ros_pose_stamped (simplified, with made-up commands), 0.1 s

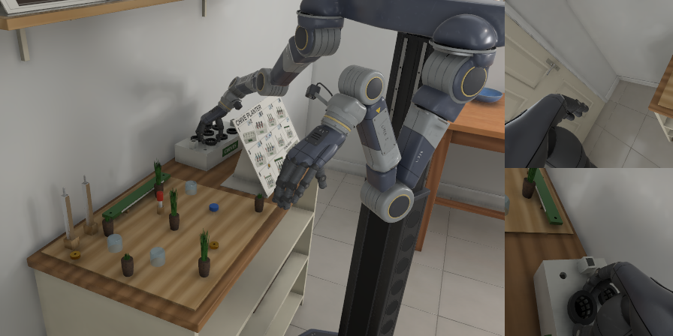R 93 -742 93, 0 0 -100, 94 -35 0, 46, tips 14 15 124, 24 77 126, 6 75 125, -10 43 56, -22 41 51. L 429 145 384, 0 0 -100, -100 0 0, 96, tips 15 12 123, 21 -106 124, 4 -106 125, -13 -107 122, -28 -104 102. Base. Camera 1003 730 835, -54 -71 -45, -81 59 5
right_pose: {position: {x: 0.0934, y: -0.7418, z: 0.0933}, orientation: {x: -0.823, y: -0.568, z: 0.000, w: 0.001}}
right_gripper: {position: 0.0458}
right_thumb: {thumb_x: 0.0143, thumb_y: 0.0153, thumb_z: 0.1243}
right_index: {index_x: 0.0239, index_y: 0.0769, index_z: 0.1257}
right_middle: {middle_x: 0.0058, middle_y: 0.0752, middle_z: 0.1255}
right_ring: {ring_x: -0.0100, ring_y: 0.0431, ring_z: 0.0556}
right_little: {little_x: -0.0218, little_y: 0.0413, little_z: 0.0505}
left_pose: {position: {x: 0.4286, y: 0.1448, z: 0.3845}, orientation: {x: 0.707, y: -0.707, z: -0.001, w: 0.000}}
left_gripper: {position: 0.0960}
left_thumb: {thumb_x: 0.0150, thumb_y: 0.0120, thumb_z: 0.1231}
left_index: {index_x: 0.0211, index_y: -0.1057, index_z: 0.1242}
left_middle: {middle_x: 0.0040, middle_y: -0.1062, middle_z: 0.1253}
left_ring: {ring_x: -0.0126, ring_y: -0.1069, ring_z: 0.1215}
left_little: {little_x: -0.0282, little_y: -0.1044, little_z: 0.1022}
base: {forward: 0.0000, left: 0.0000, turn_left: 0.000}

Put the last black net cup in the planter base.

right_pose: {position: {x: 0.0933, y: -0.7411, z: 0.1001}, orientation: {x: -0.823, y: -0.568, z: 0.000, w: 0.001}}
right_gripper: {position: 0.0534}
right_thumb: {thumb_x: 0.0143, thumb_y: 0.0113, thumb_z: 0.1243}
right_index: {index_x: 0.0239, index_y: 0.0819, index_z: 0.1257}
right_middle: {middle_x: 0.0058, middle_y: 0.0802, middle_z: 0.1255}
right_ring: {ring_x: -0.0103, ring_y: 0.0425, ring_z: 0.0557}
right_little: {little_x: -0.0212, little_y: 0.0408, little_z: 0.0509}
left_pose: {position: {x: 0.4287, y: 0.1450, z: 0.3844}, orientation: {x: 0.707, y: -0.707, z: -0.001, w: 0.000}}
